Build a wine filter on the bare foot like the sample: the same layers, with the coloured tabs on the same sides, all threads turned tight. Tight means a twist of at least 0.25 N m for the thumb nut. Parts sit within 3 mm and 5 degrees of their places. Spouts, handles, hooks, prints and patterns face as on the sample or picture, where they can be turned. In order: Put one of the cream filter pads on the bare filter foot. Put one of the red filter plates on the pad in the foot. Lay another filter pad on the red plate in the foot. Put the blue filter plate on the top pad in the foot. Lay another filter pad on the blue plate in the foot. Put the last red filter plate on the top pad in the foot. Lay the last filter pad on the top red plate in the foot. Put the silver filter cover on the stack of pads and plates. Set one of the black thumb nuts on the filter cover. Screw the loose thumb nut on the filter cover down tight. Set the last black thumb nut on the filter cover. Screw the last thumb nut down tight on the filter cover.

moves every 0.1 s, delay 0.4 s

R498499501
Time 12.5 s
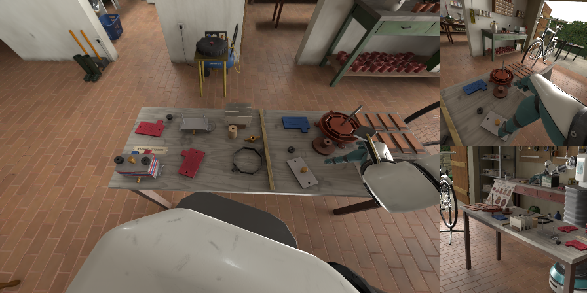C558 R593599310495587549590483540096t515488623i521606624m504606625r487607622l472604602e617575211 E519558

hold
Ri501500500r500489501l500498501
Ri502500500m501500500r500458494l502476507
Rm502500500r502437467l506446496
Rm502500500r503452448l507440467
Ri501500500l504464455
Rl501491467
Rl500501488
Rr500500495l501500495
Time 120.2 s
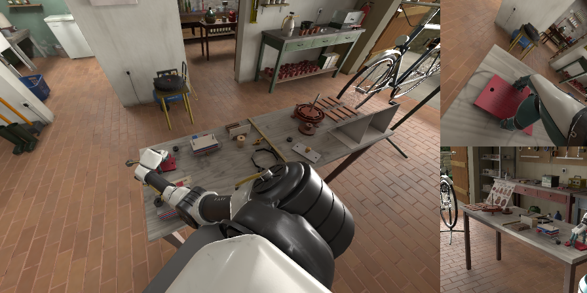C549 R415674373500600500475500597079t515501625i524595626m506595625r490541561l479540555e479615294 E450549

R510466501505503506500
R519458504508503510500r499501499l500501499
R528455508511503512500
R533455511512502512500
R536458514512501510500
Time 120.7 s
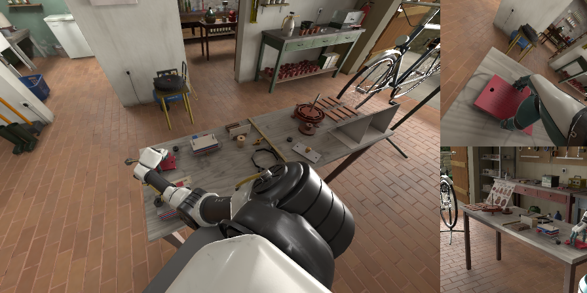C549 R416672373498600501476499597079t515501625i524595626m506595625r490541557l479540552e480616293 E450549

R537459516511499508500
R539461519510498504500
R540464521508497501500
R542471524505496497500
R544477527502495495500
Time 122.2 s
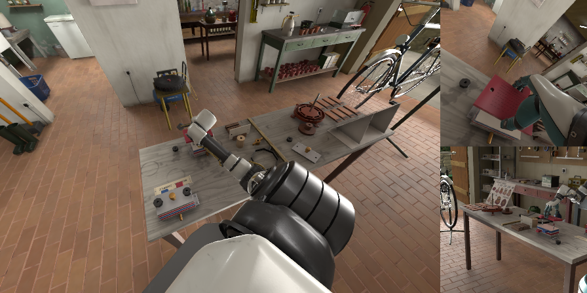C549 R467639402493599512465486593079t515501625i524595626m506595625r490542557l478541551e530618316 E450549

hold
hold
hold
R500498499500501500500
R500500499499501500500
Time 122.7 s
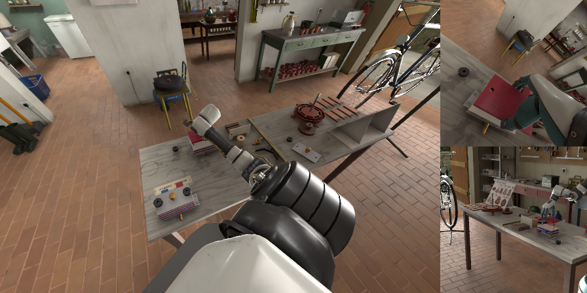C549 R473644406499600500460500592079t515501625i524595626m506595625r490542557l478541551e532613321 E450549

R500502498499501501500
R500503498
R500503498
R500503499500500500500
R500504499
R500505499
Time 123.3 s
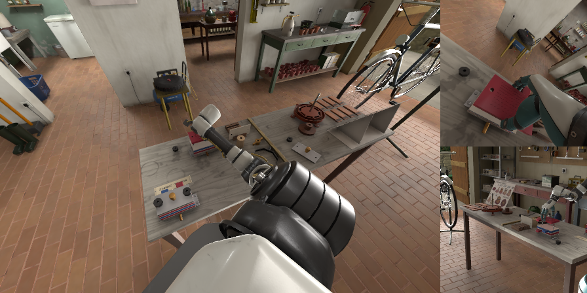C549 R473644405499600499461500592079t515501625i524595626m506595625r490542557l478541551e532613321 E450549

R500505499
R500505498
R499504498
R499504498
R500504499
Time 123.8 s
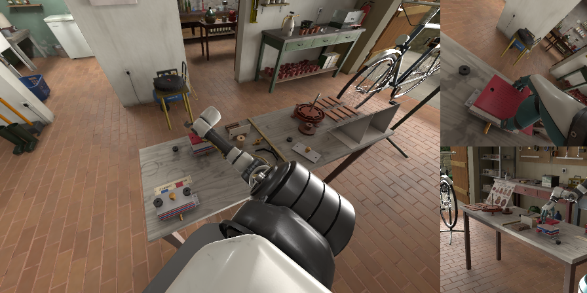C549 R473647406498600499461500592079t515501625i524595626m506595625r490542557l478541551e532614321 E450549

R500504499
R500504499
R500504499
R500504499
R500505499
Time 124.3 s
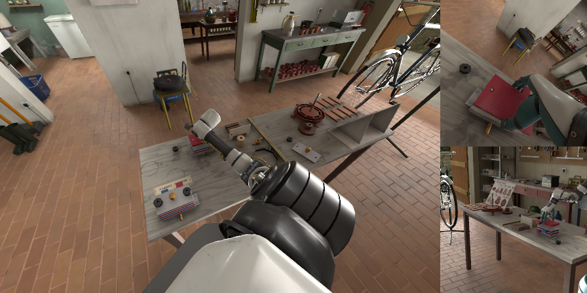C549 R473650405498600499461500592079t515501625i524595626m506595625r490542557l478541551e531615320 E450549

R500505498
R500504498
R500504499
R500504499
R500504499
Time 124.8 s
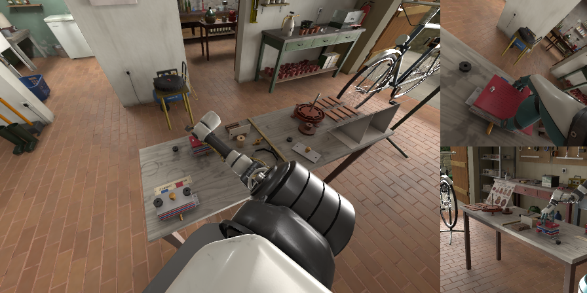C549 R473653406499600499461500592079t515501625i524595626m506595625r490542557l478541551e530615319 E450549

R500504499
R500503499t503535497i499481501r500501499l500501499
hold
hold
Rt501530498i499484501m499484499
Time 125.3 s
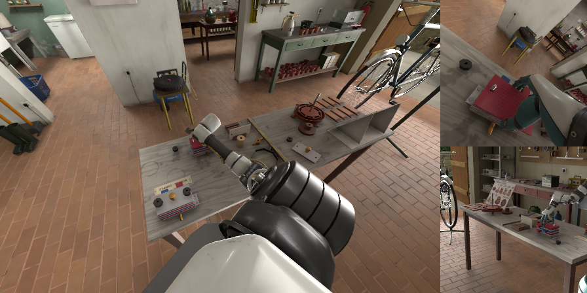C549 R473656405499600499461500592079t515501625i524595626m506595625r490542557l478541551e530616318 E450549

Rt500512501i499494501m500493500
R500497499t500499500i500501500m500501500
Rt500497500i500503500m500503500
R500495499t500496500m500505500
R500493498t500490499i500508499m500511500r500499504l500500502
R499490498t500491498m500508500l501498505
R500488498r500497504l501498506
R499485499i500501500r500499505l500499503
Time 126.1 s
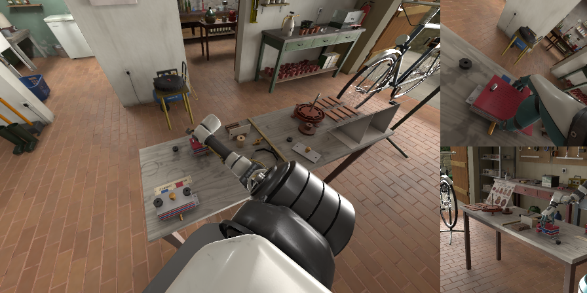C549 R473657406499600499461500592085t516498625i524598626m506598625r490543556l478542551e530616318 E450549

R500485499r500499505l500500502
R500490499r500500504l500500502
R500495499
R500498499r500500501
Rr500500501l501500501
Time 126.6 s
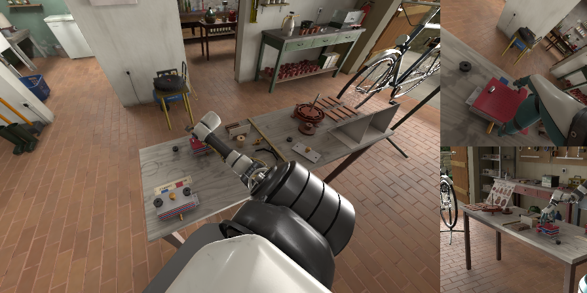C549 R473652405498600499461500592096t516488623i524605625m506606625r490540562l478540556e531615319 E450549

hold
Rl500499501
Rl500499501
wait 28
R501493499502500499500
R504488500505500499500t499510502i500493501m500494500
R514485504509501498500t499517501i500486501m500488500
R525485508513501497500t500515501i500487500m500488500
R537487512515502496500t500511500i500489500m500488500
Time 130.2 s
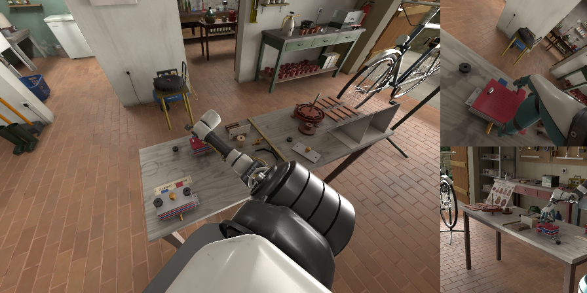C549 R473651405498600499461500592096t516488623i524605624m506606625r490540566l478539560e531615319 E450549

R543489515516502495500t500513500i500488500m500488500
R547493518515502493500t500514500i500488500m500488500
R547497519513502491500t500512500i500488500m500488500
R546500520510503489500t500510500i500488500m500488500
R546502521508503487500t500509500i500488500m500488500
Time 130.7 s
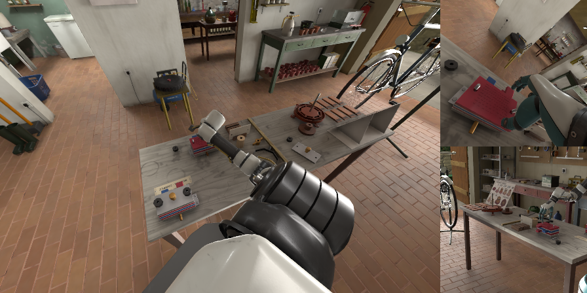C549 R482645409502599514462488592070t515506624i524589625m506592625r490540566l478539560e541614319 E450549

R544502523504503485500t500509500m500488500
R543504523501503484500t500503500i500494500m500495500
R542503524497503483500t500504500m500495500
R540504522495503483500t501507498i499496499m500496499r500500499l501500499
R533504519494502485500t500503500i500499500m500497500r500501500l501500500
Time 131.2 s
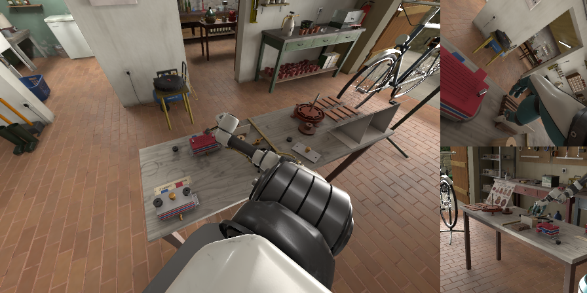C549 R504644419518593533462476589032t515524625i524569626m506572625r490540566l478539560e556607319 E450549

R526506515494501487500t501510497i499494498m500495498r500500499l500500499
R516507509495500490500t500498500i500501500m501500500r500500501l500500501
R508506504496500492500t500497501m500501501
Rm500502501
R500500499499500498500
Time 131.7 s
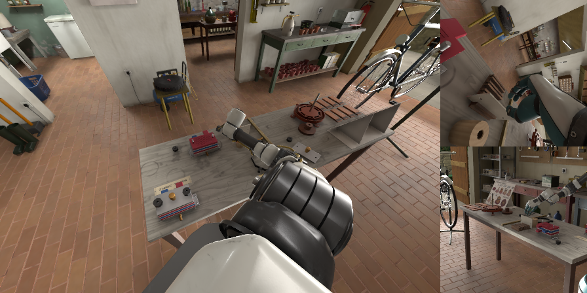C549 R523646429540587529462488591015t515532624i523562625m506563625r490540566l479539559e553603324 E450549

hold
hold
Rr500500499
R499499499
R499502499
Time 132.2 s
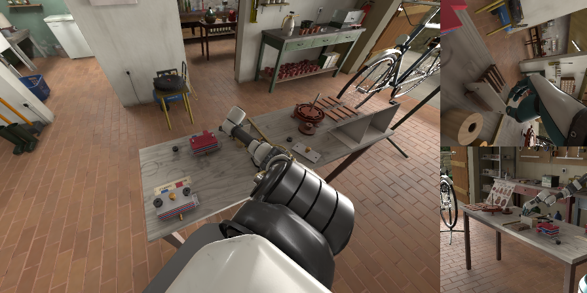C549 R529649432552583522461499592017t515531624i523563625m506563625r490540567l479539560e547604326 E450549

R499504499500499500500
R499504499
R500504498
R500504498
R500505498
R499504499
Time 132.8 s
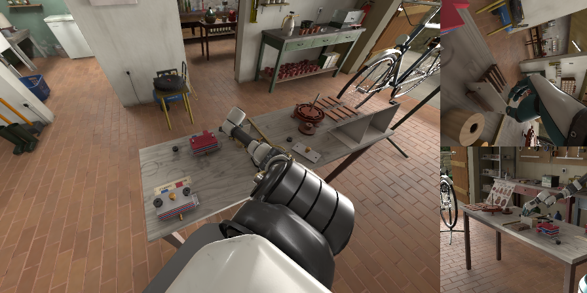C549 R529651433552583523460500592017t515531625i523563625m506563625r490540566l479539560e546605326 E450549

R499504499i500499500
R500504499
R500504499t500506500i500496500m500495500
R500502499
R499501499t500506500i500496500m500495500
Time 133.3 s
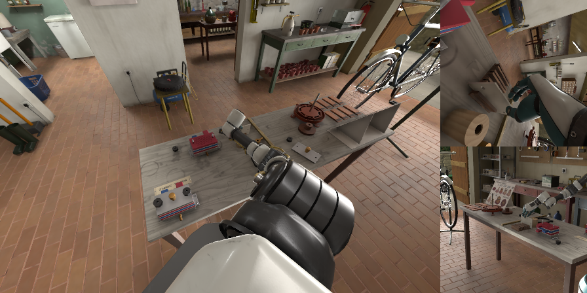C549 R529654432552583523460500592017t515531625i523563625m506563625r490540566l479539560e545606326 E450549

Rt500505500i500496500m500495500
R500500498t500505500i500496500m500495500
R500500499i500496500m500495500
Rt500500499i500495500m500500499
Ri500495500m500500499
